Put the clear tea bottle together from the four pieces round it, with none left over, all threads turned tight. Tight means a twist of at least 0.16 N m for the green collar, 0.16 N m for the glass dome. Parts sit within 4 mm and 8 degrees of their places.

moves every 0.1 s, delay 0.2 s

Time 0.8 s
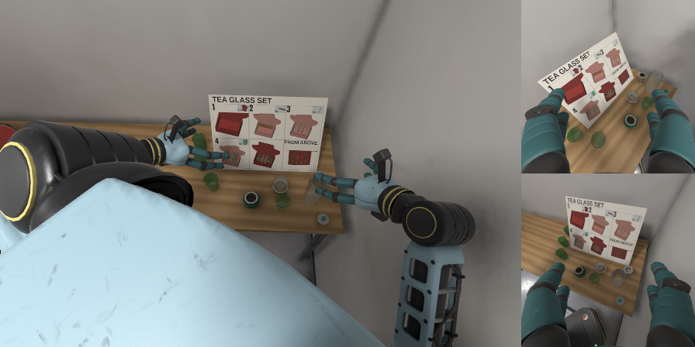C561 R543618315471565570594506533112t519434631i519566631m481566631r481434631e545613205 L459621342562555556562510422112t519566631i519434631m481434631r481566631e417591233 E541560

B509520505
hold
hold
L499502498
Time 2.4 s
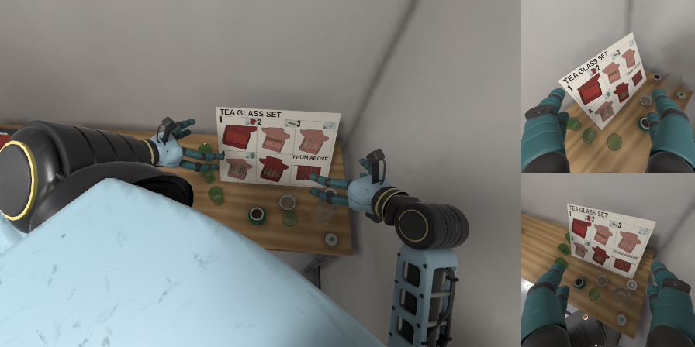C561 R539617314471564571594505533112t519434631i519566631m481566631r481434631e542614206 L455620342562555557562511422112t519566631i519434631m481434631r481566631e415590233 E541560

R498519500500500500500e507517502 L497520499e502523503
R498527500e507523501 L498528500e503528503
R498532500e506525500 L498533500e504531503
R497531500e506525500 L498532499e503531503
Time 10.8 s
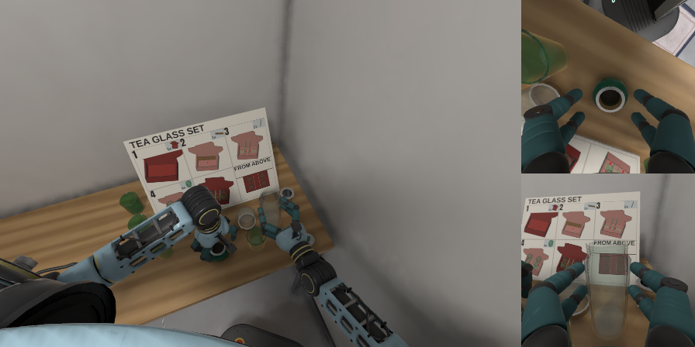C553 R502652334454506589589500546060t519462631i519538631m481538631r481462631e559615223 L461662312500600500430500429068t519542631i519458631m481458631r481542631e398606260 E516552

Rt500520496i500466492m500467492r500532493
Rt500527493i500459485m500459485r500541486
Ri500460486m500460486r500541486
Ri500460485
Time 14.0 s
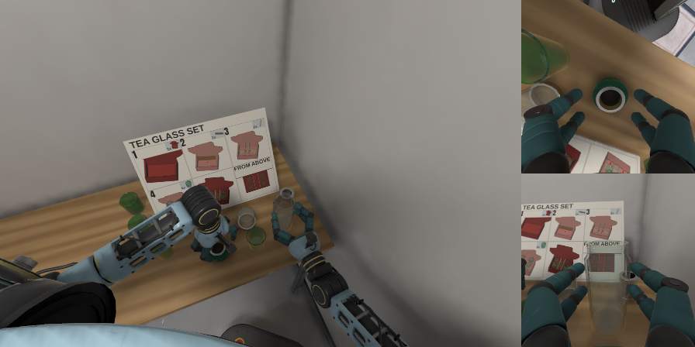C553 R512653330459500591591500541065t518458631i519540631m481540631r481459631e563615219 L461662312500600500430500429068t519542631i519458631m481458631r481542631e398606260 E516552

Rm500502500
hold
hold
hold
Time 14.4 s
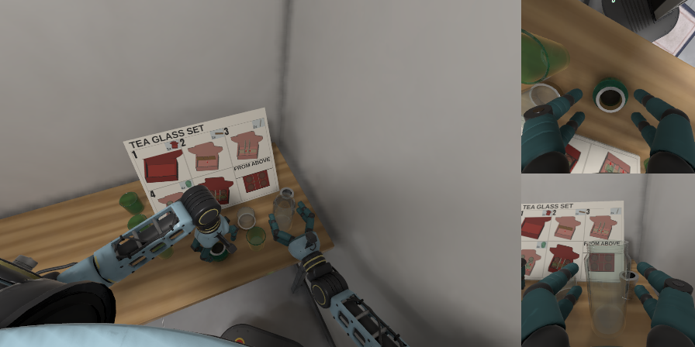C553 R512653330459500591591500541077t518453631i519547631m481547631r481453631e563615219 L461662312500600500430500429068t519542631i519458631m481458631r481542631e398606260 E516552

hold
R496500498
hold
R496501498
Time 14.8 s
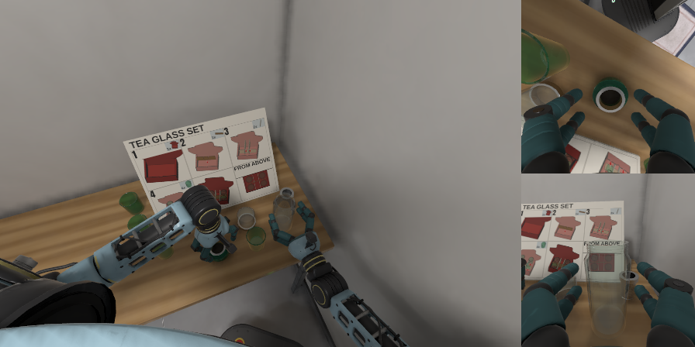C553 R512653330459500591591500541077t518453631i519547631m481547631r481453631e563615219 L461662312500600500430500429068t519542631i519458631m481458631r481542631e398606260 E516552

hold
R497500498
hold
hold
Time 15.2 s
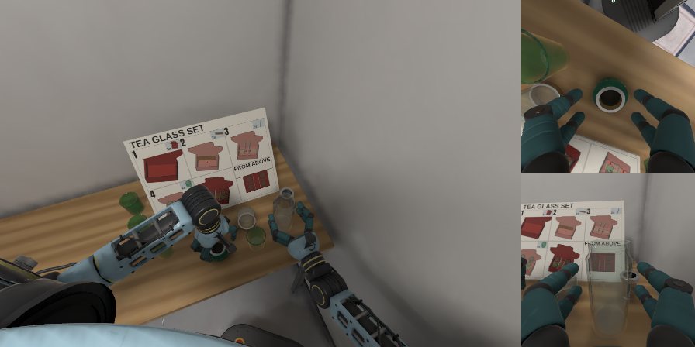C553 R511653330459500591591500541077t518453631i519547631m481547631r481453631e562615219 L461662312500600500430500429068t519542631i519458631m481458631r481542631e398606260 E516552

Le513504514
Le503494527
Le494483541
Le491475550
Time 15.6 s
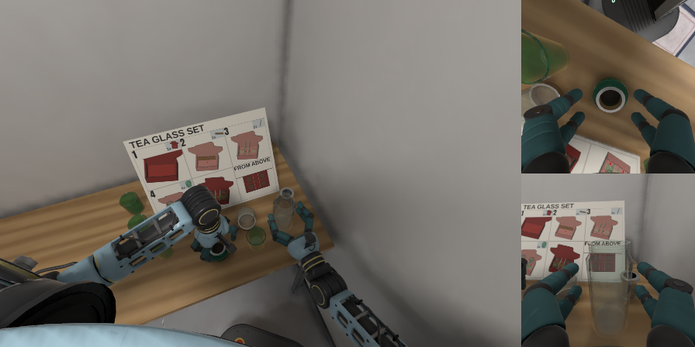C553 R511653330459500591591500541077t518453631i519547631m481547631r481453631e562615219 L462662312500600500429500429068t519542631i519458631m481458631r481542631e397605262 E516552

L496502500e493472551
Le498472549
Le503472547
Le507473544
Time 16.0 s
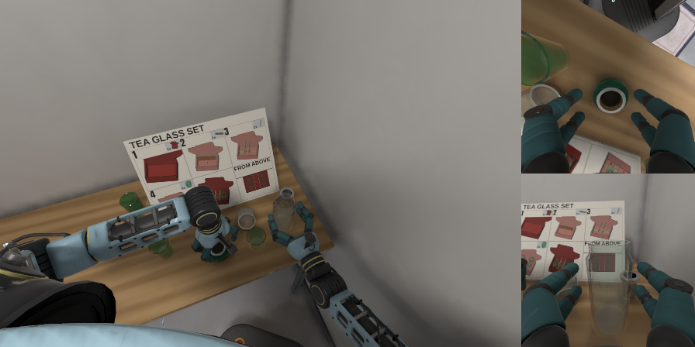C553 R511653330459500591591500541077t518453631i519547631m481547631r481453631e562615219 L462662312500600501429500429068t519542631i519458631m481458631r481542631e390594276 E516552

Le510474541
Le513475539
Le516476536
hold
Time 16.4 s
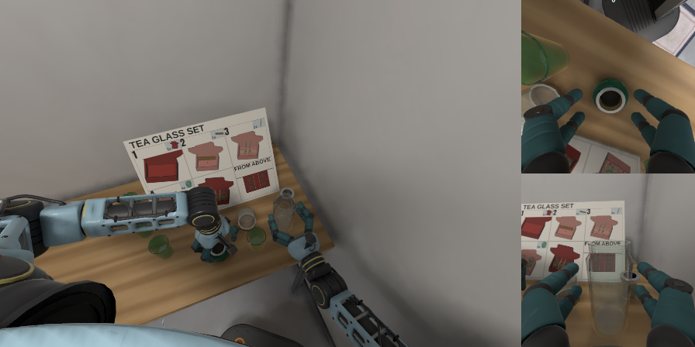C553 R511653330459499591591500541077t518453631i519547631m481547631r481453631e562615219 L462662312500600500430500429068t519542631i519458631m481458631r481542631e388582287 E516552

hold
L497501499
hold
hold
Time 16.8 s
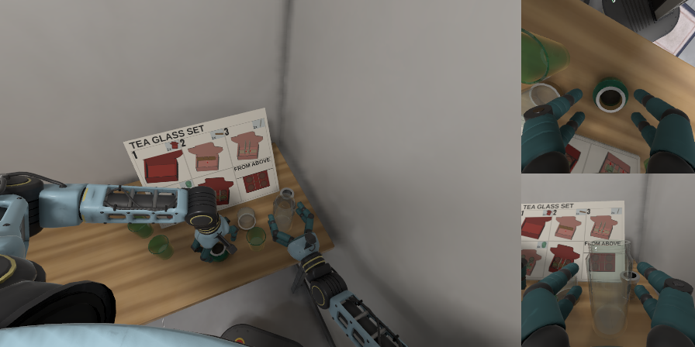C553 R511653330459500591591500541077t518453631i519547631m481547631r481453631e562615219 L461662312500600500430500429068t519542631i519458631m481458631r481542631e389578291 E516552

hold
R497500501498500499500 L495508499
R496499504497500499500 L493515499e515508510
R495499506496500499500 L493521499
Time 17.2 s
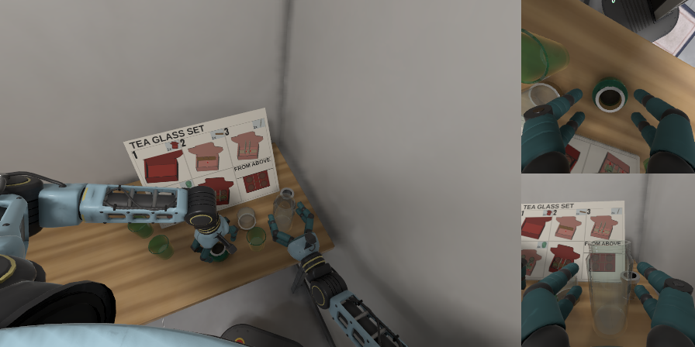C553 R511653330459500591591500541077t518453631i519547631m481547631r481453631e562615219 L461663312500600500430500429068t519542631i519458631m481458631r481542631e389578291 E516552

R495499506497500499500 L495524500t500495500i500506500m500506500r500494500
R496500504 L497524500
Rt500506500i500496500m500495500r500505500 L498522499t500495500
R498500499 L498515499t500495500i500505500m500505500r500495500
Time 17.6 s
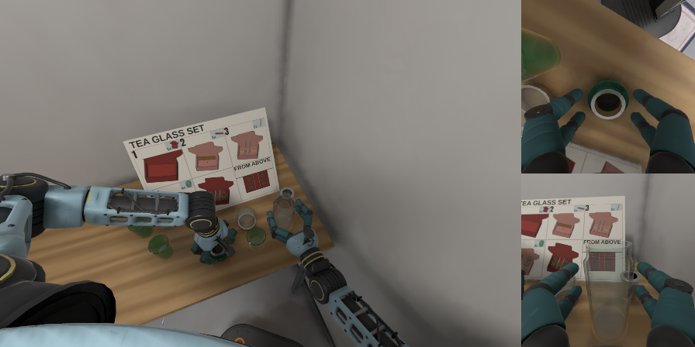C553 R510653332460504591591500540077t518453631i519547631m481547631r481453631e561615219 L460670312500600500430500429061t519539631i519462631m481461631r481539631e390579292 E516552

Rt500506500i500496500r500505500 Lt500495500i500505500m500505500r500495500
Rt500505500i500496500m500495500r500505500 Lt500495500i500505500m500505500r500495500
Rt500506500i500496500m500495500r500505500 Lt500501500i500500501m500501500r500500501
Rt500501500i500496500m500495500r500505500 L498502499t500491498i500515498m500515498r500485498
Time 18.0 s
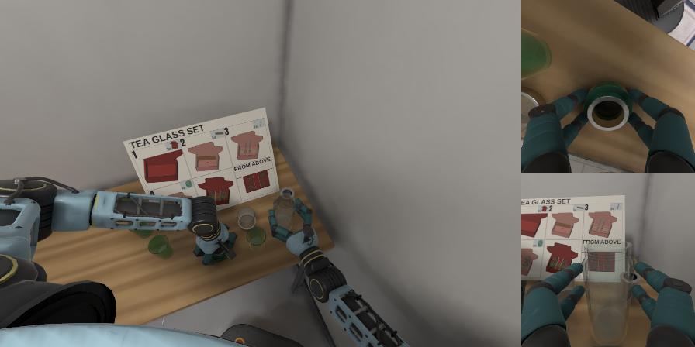C553 R511653333460504591591500540066t518460631i519543631m481542631r481458631e561615219 L460673312500600500430500429054t519534631i519465631m481466631r481535631e391581291 E516552

Ri500496500m500501500r500505500 L498500499t500480495i500531492m500530492r500470492
Rt500501500i500499500m500499500r500502500 L499491499t500473492i500541485m500540485r500460485
Rt500513499i500485498m500483498r500516498 L501478500500497500500
Rt500523496i500469493m500467493r500531493 L510462506499486500500
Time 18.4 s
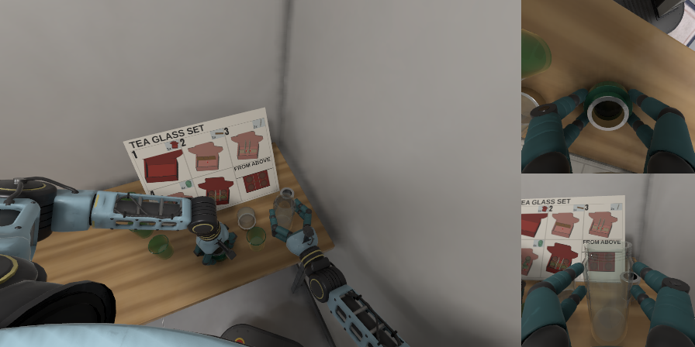C553 R511653333460504591591500540063t518460631i519540631m481541631r481461631e561615220 L460672312500600500430500429049t519532630i519467631m481468631r481532631e391580291 E516552

Rt500529493i500459488m500458487r500541487 L521451512497474500500
L533447517496463501500
Rt500527493i500460488 L541446520496457501500
L546448521497454502500e553507533
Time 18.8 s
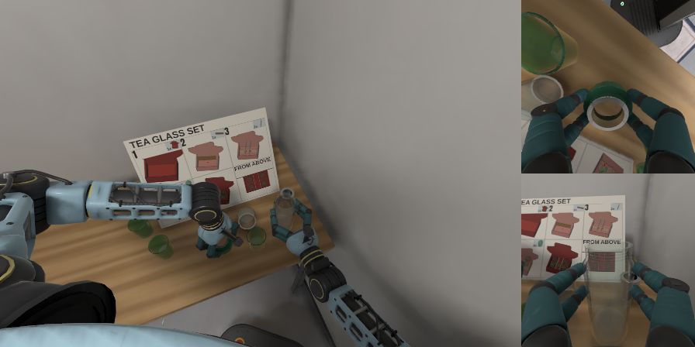C553 R511653333460504591591500540059t518464631i519539631m481539631r481464631e562615219 L467657315500600498449498414049t519532630i519467631m481468631r481532631e392578294 E516552

L549450522498454502500e560505533
L552452522500453502500e566503532
L554454522501453502500
L557461521503450501500
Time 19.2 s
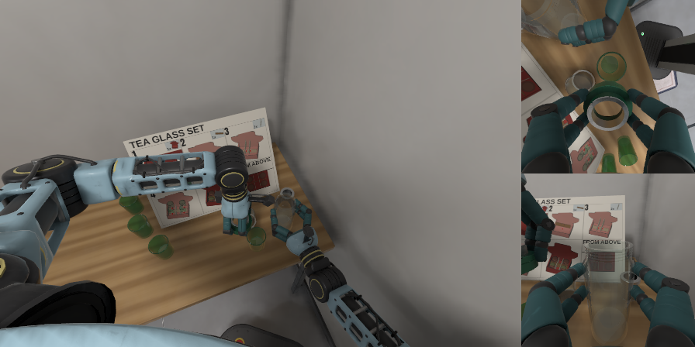C553 R511653332460504591591500540058t518464630i519539631m481539631r481464631e561615219 L483640323500600495501495400049t519532630i519467631m481468631r481532631e405579302 E516552

L557471521503450501500
L551486518504455501500
L541498514504463500500
L526508508503476500500
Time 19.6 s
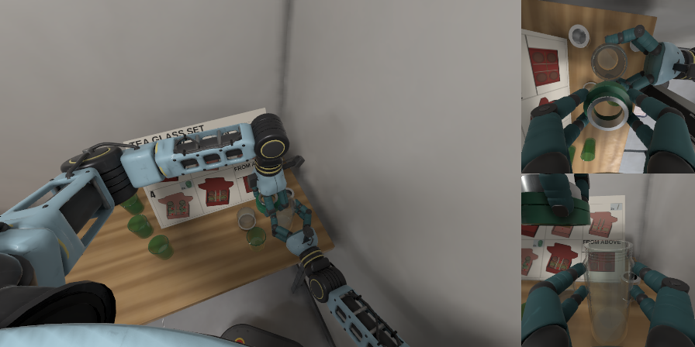C553 R510653332460504591591500540058t518464630i519539631m481539631r481464631e561615219 L502629331500600497555498416049t519532630i519467631m481468631r481532631e424580308 E516552

L512513504502486499500
L503512501
hold
hold
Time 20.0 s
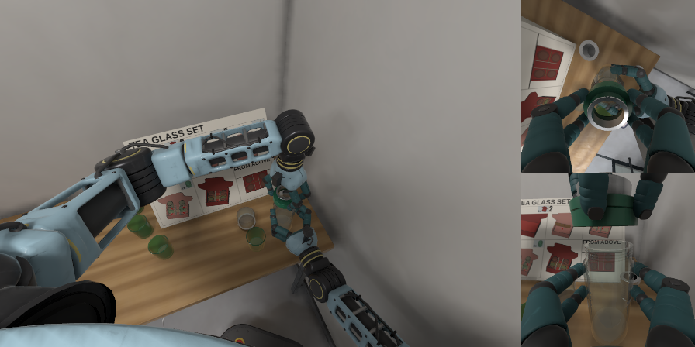C553 R510653333460504591591500540058t518464630i519539631m481539631r481464631e561615220 L510632333500600499572500431049t519532630i519467631m481468631r481532631e432581308 E516552

L497502499501500500500
hold
hold
L498500499
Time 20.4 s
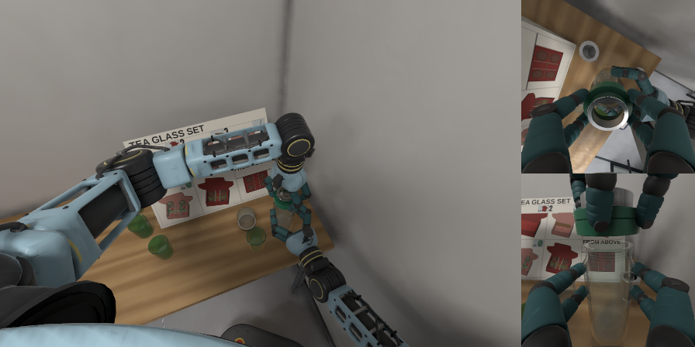C553 R510653332460504591591500540058t518464630i519539631m481539631r481464631e561615219 L510633333500600500572500431049t519532630i519467631m481468631r481532631e432582308 E516552

hold
L497500498
hold
Li501539484m501538484r501462485
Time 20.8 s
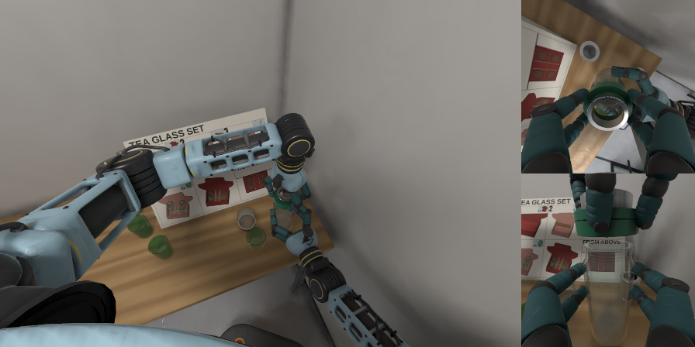C553 R510653333460504591591500540058t518464630i519539631m481539631r481464631e561615219 L510633333500600500572500431049t519532630i519467631m481468631r481532631e432582308 E516552

hold
hold
L499504499
L500507499500501499500i501539485m501538485r501462485
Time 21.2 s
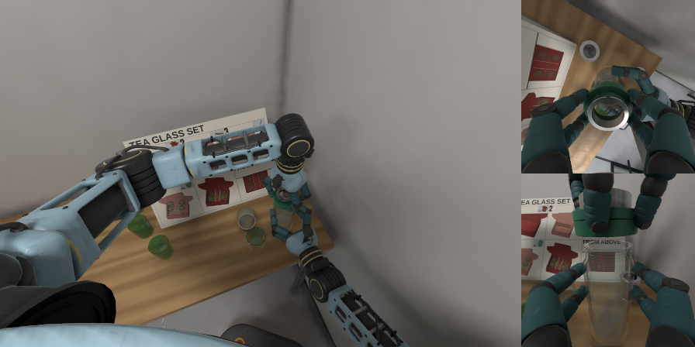C553 R510653333460504591591500540058t518464630i519539631m481539631r481464631e561615219 L509633333500600500572500431049t520532630i519467631m481468631r481532631e432582308 E516552

L500509499
L499508499500503499500
L498506499500509500500t499476494i501539485m501538485r501462485
L498504498500516500500i501539485m501538485r501462485
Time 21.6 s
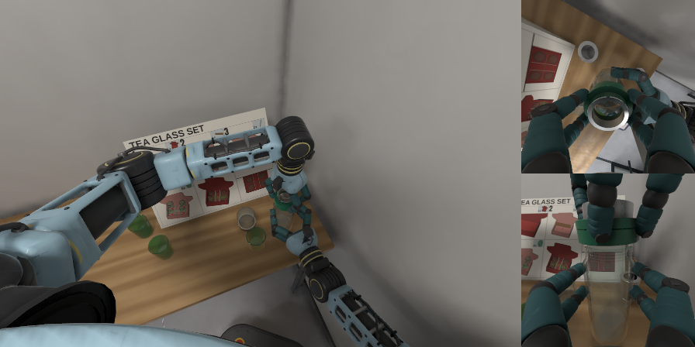C553 R510653333460504591591500540058t518464630i519539631m481539631r481464631e561615219 L510635333500600500571500430049t520532630i519467631m481468631r481532631e432582307 E516552

L498503498500521500500i501539485m501538485r501462485e521492504
L498503499500522500500i501539485m501538485r501462485
L498502499500516499500i501539485m501538485r501462485
Li501539485m501538485r501462485
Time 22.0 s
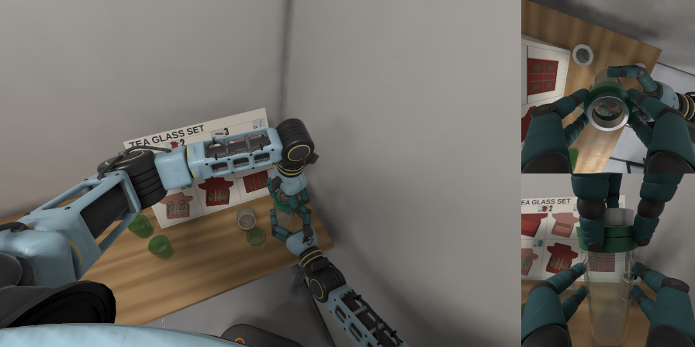C553 R510653333460504591591500540058t518464630i519539631m481539631r481464631e561615220 L510636333500600500555500417049t520532630i519467631m481469631r481532631e432581308 E516552

Li502539485m502538485r502462485
Li502539485m502538485r502462485
L498502499500500500500i502539485m502538485r502462485
Li502539485m502538485r502462485
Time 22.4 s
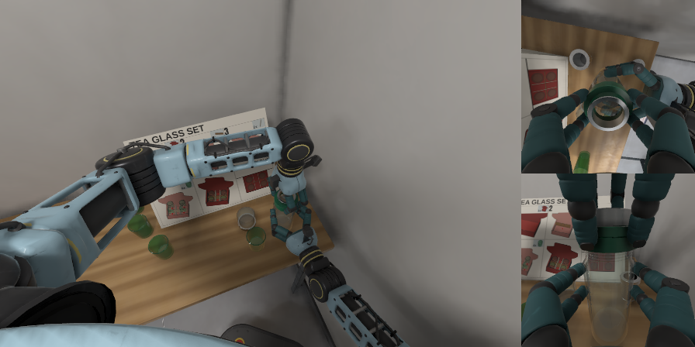C553 R510653333460504591591500540058t518464630i519539631m481539631r481464631e561615220 L510636334500600500549500413049t520532630i519467631m481469631r481532631e432581309 E516552

L498502499500503500500i502539485m502538485r502462485
L497503500500510499500i502539485m502538485r502462485
L497503500500516499500i502539485m502538485r502462485
L497502500500519500500i502539485m502538485r502462485
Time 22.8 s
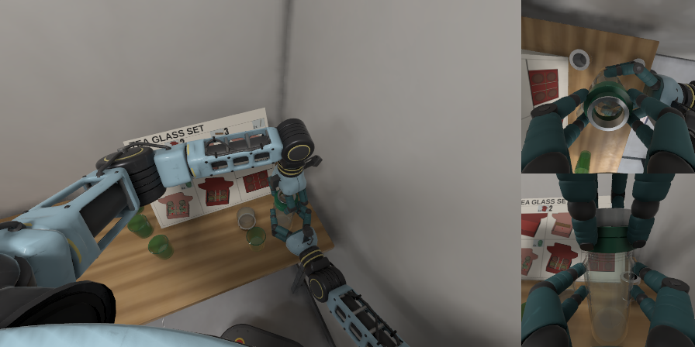C553 R510653333460504591592500540058t518464630i519539631m481539631r481464631e561615220 L510636334500600500545500411049t520532630i519467631m481469631r481532631e432580309 E516552

L498502500500520500500i502539485m502537485r502462485
L498502500499521500500i502539485m502538485r502462485
L498501500499517499500i502539485m502538485r502462485
L498500499500511499500i502539485m502538485r502462485
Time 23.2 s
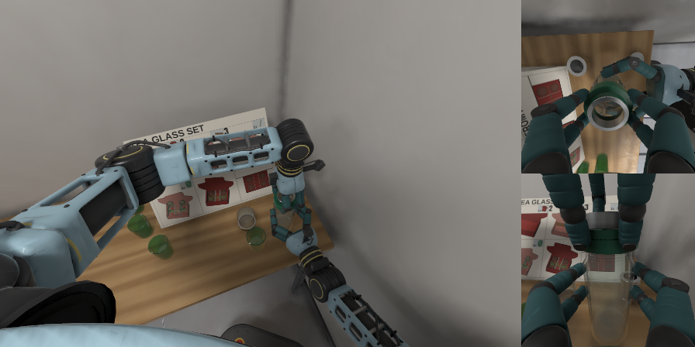C553 R510653333460504591591500540058t518464630i519539631m481539631r481464631e561615219 L510636334500600500524500403049t520532630i519467631m481468631r481532631e432580309 E516552

L498500499i502539485m502538485r502462485
Li502539485m502538485r502462485
Li502539485m502538485r502462485
Li502539485m502538485r502462485
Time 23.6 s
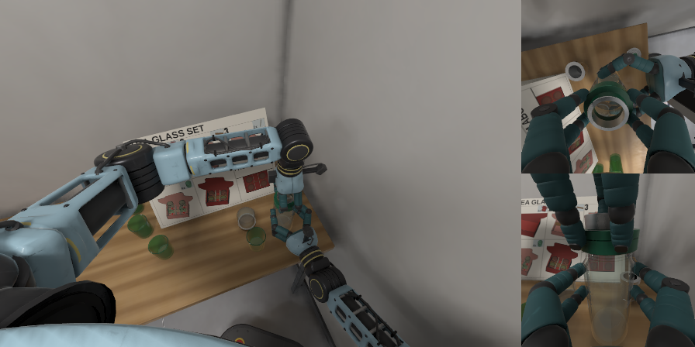C553 R510653333460504591592500540058t518464630i519539631m481539631r481464631e561615219 L510636334500600500514500401049t520532630i519467631m481469631r481532631e432579309 E516552

L498500499500501500500i502539485m502538485r502462485
L498501497500508500500i502539485m502538485r502462485
L498502496500517500500i502539485m502538485r502462485
L498503495500534499500i502539485m502538485r502462485
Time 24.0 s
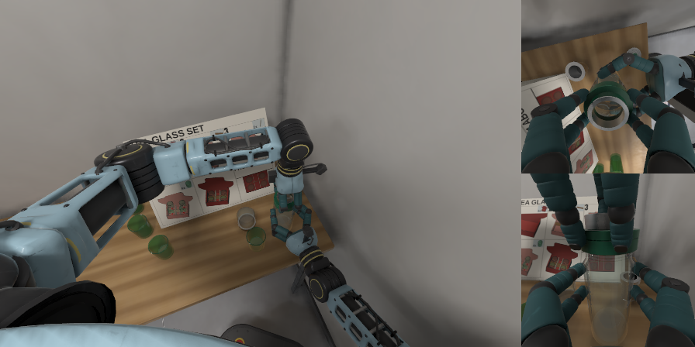C553 R510653333460504591591500540058t518464630i519539631m481539631r481464631e561615219 L510636334500600500512500401049t520532630i519467631m481468631r481532631e432579309 E516552

L498505496500549500500i502539485m502538485r502462485
L498505497500560500500i502539485m502538485r502462485
L498504497499564500500i502539485m502538485r502462485
L498503498499566500500i502539485m502538485r502462485
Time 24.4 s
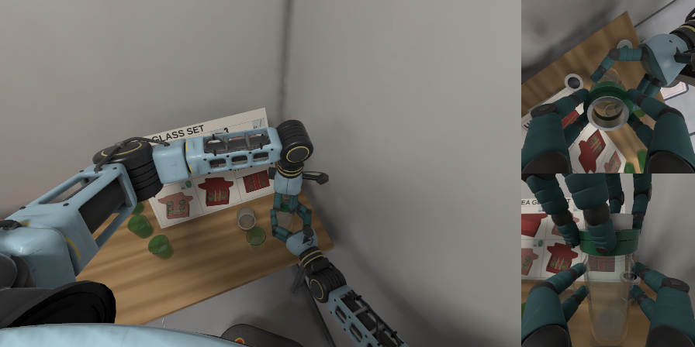C553 R510653333460504591591500540058t518464630i519539631m481539631r481464631e561615220 L510637334500600501464501407048t520532630i519467631m481468631r481532631e431578310 E516552

L498503498499566500500i503539484m503538484r503462484
L497503498499566500500i503539484m503538484r503462484
L497503497499566500500t498476494i503539484m503538484r503462484
L497503497500565500500i503539485m503538485r503462485
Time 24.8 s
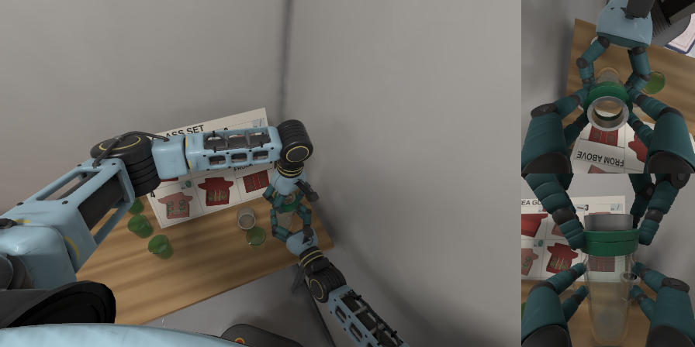C553 R510653333460504591591500540058t518464630i519539631m481539631r481464631e561615220 L510637334500600501409500458048t520532630i519467631m481468631r481532631e431575311 E516552

L498503497500565500500i503539485m503538485r503462485
L498503497500565500500t499476494i503539485m503538485r503462485
L498503497500566501500i503539484m503538485r503462485
L497503497500566501500i503539484m503538485r503462485
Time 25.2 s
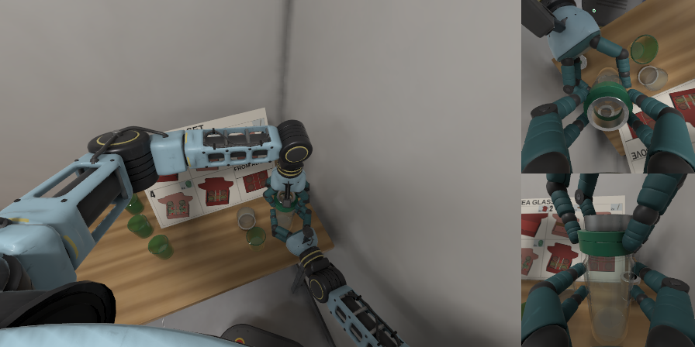C553 R510653332460504591591500540058t518464630i519539631m481539631r481464631e561615219 L510637334500600501405500533049t519532630i519467631m481468631r481532631e431573312 E516552

L497502497500566500500i503539484m503538485r503462485
L497502498499566500500i503538485m503538485r503462485
L497503498499566500500i503538485m503538485r503462485
L497502498500565501500i503539485m503538485r503462485
